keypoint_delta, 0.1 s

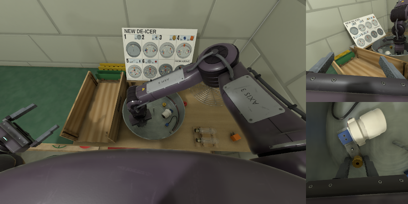R -64 653 238, 0 100 0, 93 0 38, 34. L -424 411 176, 60 7 80, 74 34 -58, 110. Base. Camera 678, 0 86 51, 100 0 0

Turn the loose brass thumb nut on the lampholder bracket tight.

R501499500500499497497500503 L500499500499501499499500499 B500500500
